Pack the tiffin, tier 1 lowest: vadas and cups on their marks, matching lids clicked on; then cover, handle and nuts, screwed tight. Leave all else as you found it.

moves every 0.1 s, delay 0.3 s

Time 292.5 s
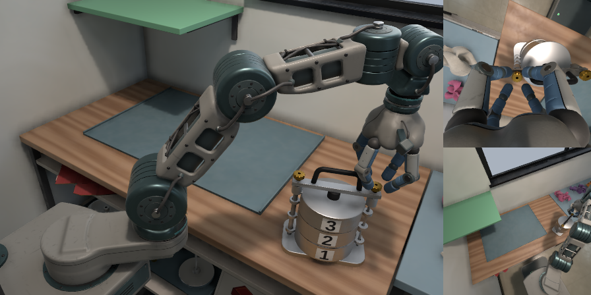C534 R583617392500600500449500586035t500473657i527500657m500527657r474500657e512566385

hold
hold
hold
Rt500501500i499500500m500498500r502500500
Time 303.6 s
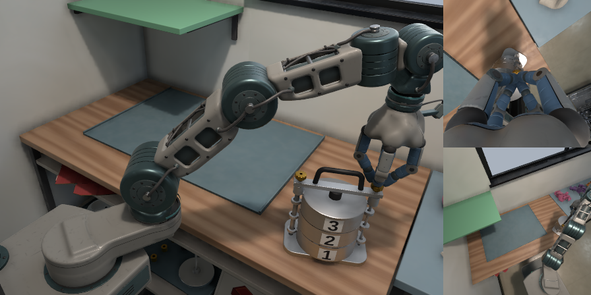C534 R584617393500600499456499410000t500492655i513500657m500509657r488500658e515574394

R500500500500445500500m500497498
R500500500500445500500
R500500500500445500500
R500500500500445501500
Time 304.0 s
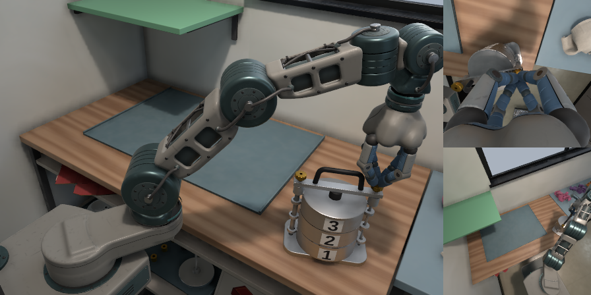C534 R584616392500600500544500410000t500491656i514500657m500510657r487500658e515572393

R500500500500445501500m500497499
R500500500501445501500
R499500500501445500500
R500500500500445500500
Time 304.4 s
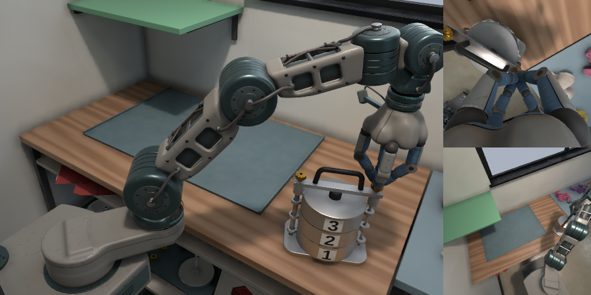C534 R584617393500600499592500461000t500491656i514500657m500510656r487500658e514571391

R500500500500445500500
R500500500500445500500i495500498
R500500500500445500500
R499500500500445500500
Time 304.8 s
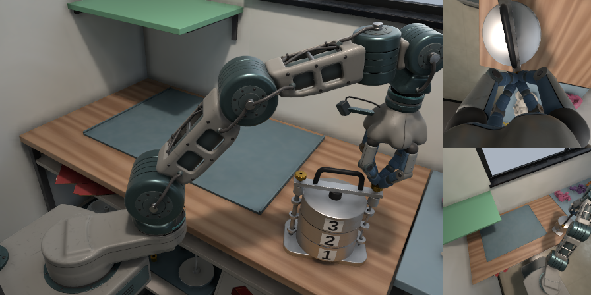C534 R584617393500600500591500541000t500491656i514500657m500510657r487500658e514570389

R500500500501445500500m500496499
R500499500501445500500
R500500500500445500500m500496498
R500500500500445500500
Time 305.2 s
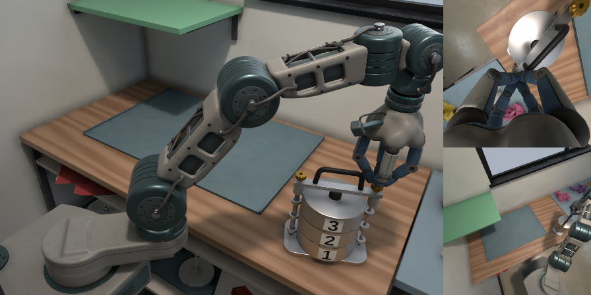C534 R584617392500600500523500597000t500491656i514500658m500510657r487500658e514569386

R500500500500445500500
R500500500500445500500
R500500500500445500500
R500503500500461500500
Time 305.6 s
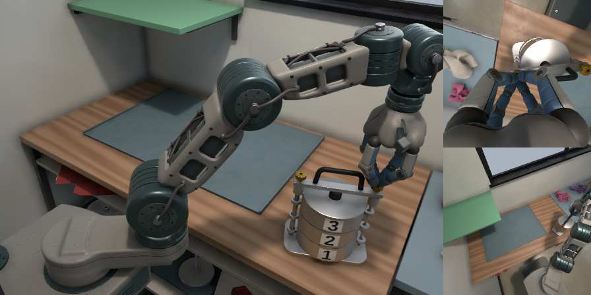C534 R584617392500600500454500589000t500491656i514500658m500509657r487500658e514569384

R500508500500484500500
R500508500500513500500
R500506500500538500500
R500506499500552501500
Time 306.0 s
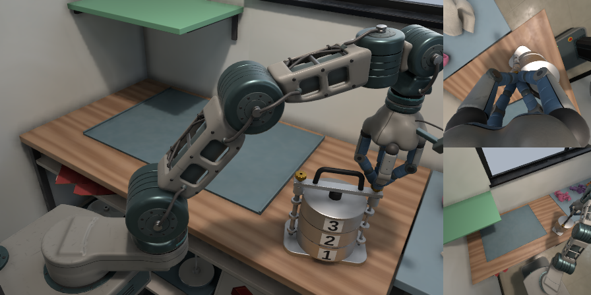C534 R584617392500600500407500536000t500491656i514500658m500509657r487500658e515569382

R500506499500557501500
R501506499500557501500
R500506498499557501500
R500506498499557502500t500499500
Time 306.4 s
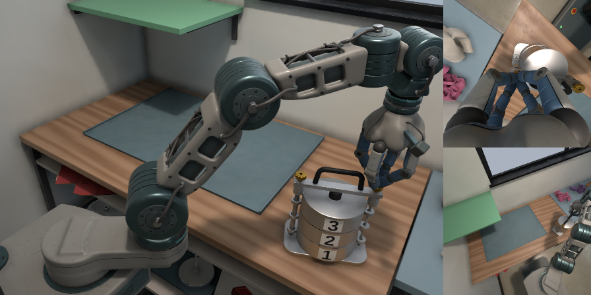C534 R584618393500600500436500577000t500491656i514500658m500509657r487500657e514568383

R500506498500557502500r504500499
R500506499500557501500
R500505499500557501500i495500498
R500505499500557501500
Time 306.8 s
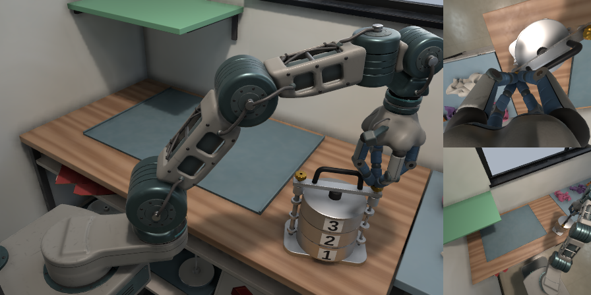C534 R584618393501600500513500599000t500491655i513500658m500509657r487500657e513568386

R500505499500557501500m500497499
R500505499500557501500
R500505498500558502500r503500499e502506508
R500505498500558502500
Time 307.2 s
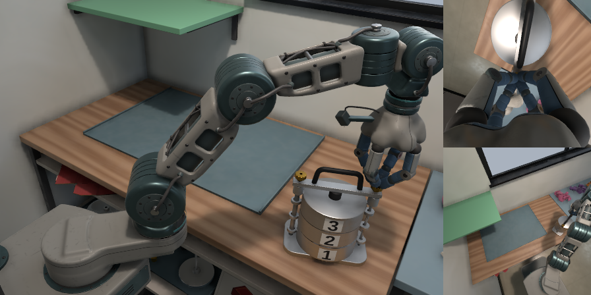C534 R584618393501600500581499558000t500491655i513500658m500509657r488500657e513568388

R500505499500557501500
R500505499500557501500m500498499r504500498
R500505499500557501500
R500504499500557501500
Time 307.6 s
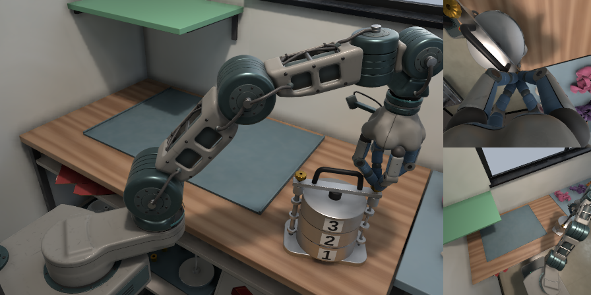C534 R584618393500600500598500480000t500490655i513500658m500508656r487500658e514570391

R500504499500557501500
R500504498499557501500
R500504498499557501500e501506504
R500504498500557500500e500506506
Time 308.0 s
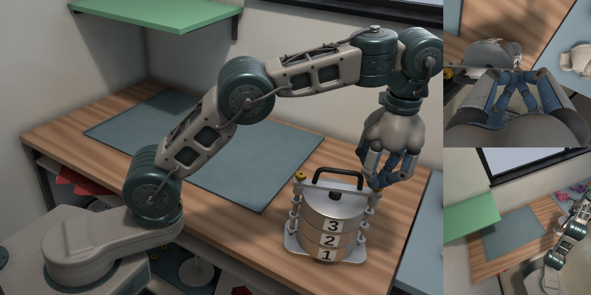C534 R584618393500600500553500415000t500490656i513500658m500508656r486500658e514571392

R500504499500557500500r504500498
R499504499500557501500
R499504500500557501500m500499499
R499504501499557501500t500507496i484500491m500489493r515500491
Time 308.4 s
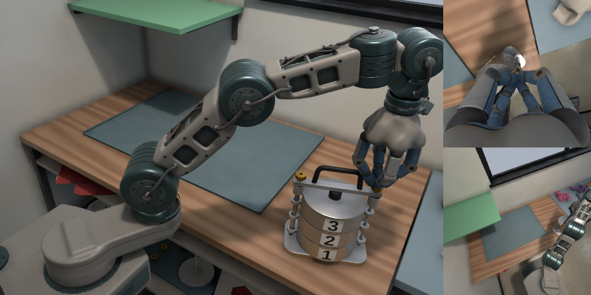C534 R584618393500600500474500403000t500490656i513500658m500508656r487500658e514573394

R500504500499556500500t500513493i477500486m500482488r523500486
R500504500500540500500t500513493i476500486m500481488r524500486
R501503500500519500500t500513493i476500485m500480487r525500485
R501503500t500513492i475500484m500479486r526500484
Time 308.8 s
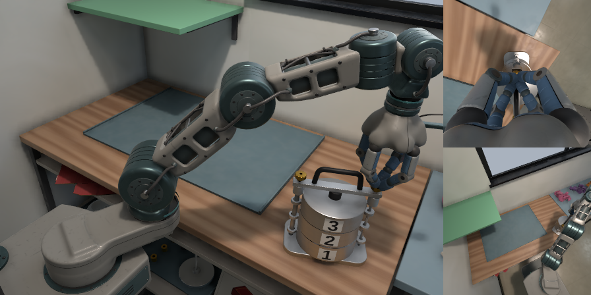C534 R584618392500600500412500453000t500492655i512500657m500507655r488500657e515574395

Rt500514492i474500483m500478486r527500483
Rt500515492i473500482m500477485r528500482
Rt500516491i471500481m500476484r529500481
R501500500t500517490i470500480m500475483r531500480
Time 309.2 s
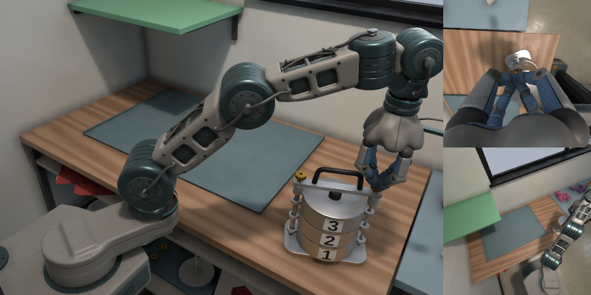C534 R583618393500600500403500477000t500493655i512500657m500507655r488500657e515575395

R501496500500500500500i469500479m500474481r532500478
R501494500500484500500t500518489i468500478m500473480r533500477
R500496499500462500500t500519488i467500477m500472479r534500476
R500499499500449500500i467500476m500471478r535500475
R500500500501445500500t500520487i466500474m500470477r535500474
R500500500501445500500t500521486i465500473m500469476r536500472
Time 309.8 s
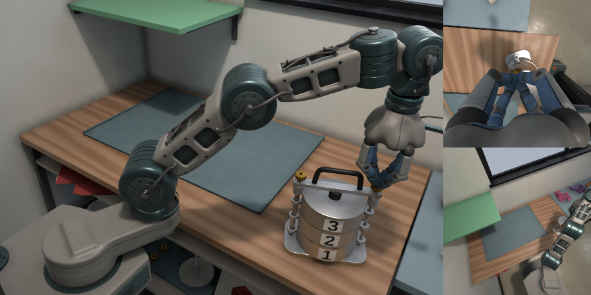C534 R584617393500600500405499468000t500493655i511500657m500507655r489500657e516575395

R500500500500445500500i464500472m500468475r537500471
R500500500500445500500e500499499
R500500500500444500500t500516490i472500480m500476482r529500479
R500500501500444500500t500510494i480500487m500484489r521500487
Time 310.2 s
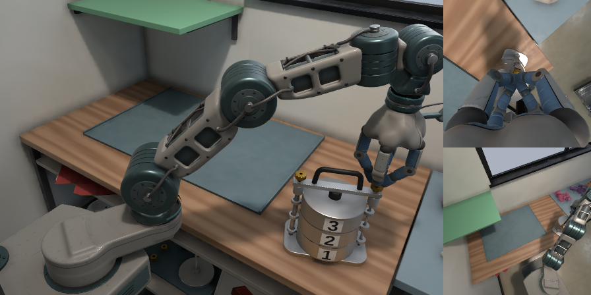C534 R584617392500600500455500411000t500493655i511500657m500507655r489500658e515573393

R500500500500444500500t500504497i489500493m500493495r512500493
R500500499500445501500t500499501i497500498m500500499r504500498
R500500500500445501500t500499500
R500500500501445501500r505500497
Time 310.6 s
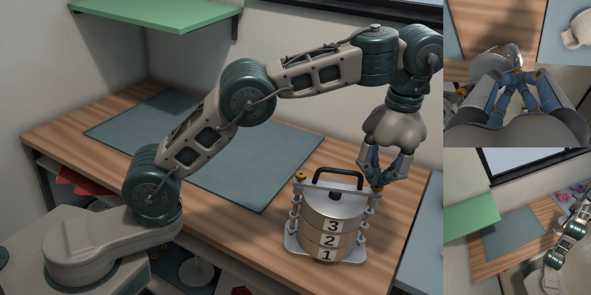C534 R584617393500600500535500406000t500493655i511500657m500507655r489500658e514572393

R499500500501444500500
R499500500500444500500
R500500500500445500500
R501500500500445500500
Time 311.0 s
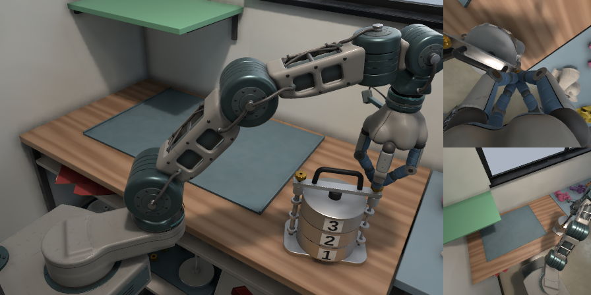C534 R584617393499600500592501461000t500491656i513500658m500509655r487500658e515571390

R500500500500444500500
R499499500500444500500
R500500500501445501500
R500500500501445501500
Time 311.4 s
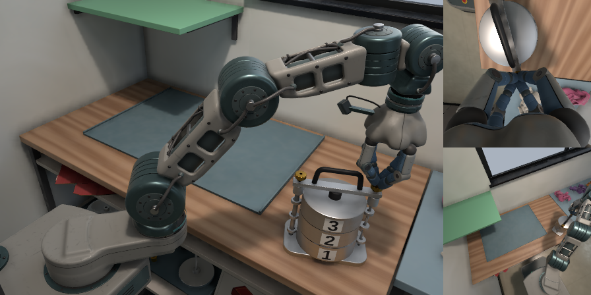C534 R584617392500600500591500541000t500491656i513500658m500509655r487500658e514569388

R500500500500444500500
R500500500500444499500
R500500500500445500500
R500500500500445500500
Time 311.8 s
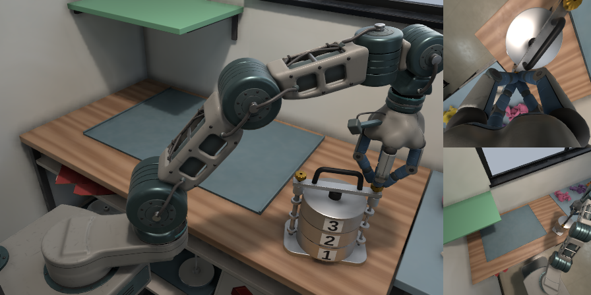C534 R584617392499600500532500595000t500491656i513500658m500509655r487500658e515569385

R500500500500444500500t500501500
R499499500501444500500
R500500500501445500500
R500504501500461500500
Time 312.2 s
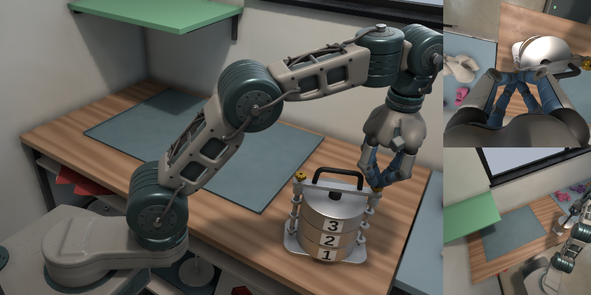C534 R584617392500600500452500588000t500491656i513500658m500509655r487500658e515569383

R500508500
R500508500500513500500
R500505500500538500500t500502499i492500496m500496498r508500496
R500505500500552501500t500505498i489500494m500492496r512500494
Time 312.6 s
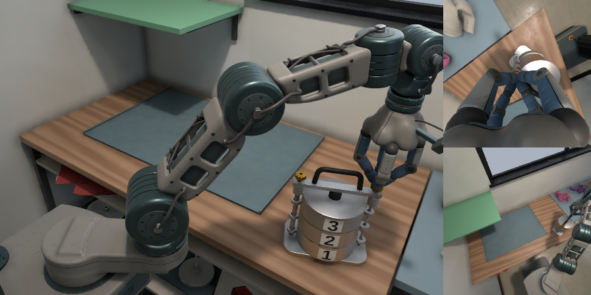C534 R584617393500600500406500533000t500491656i513500658m500509655r487500658e515569381

R500505499500556501500t500506498i487500494m500491496r514500494
R500505499500557501500t500506497i486500493m500490495r515500493
R500505499499557501500t500507497i485500493m500489495r516500492
R500505498499557501500i484500491m500488493r518500490
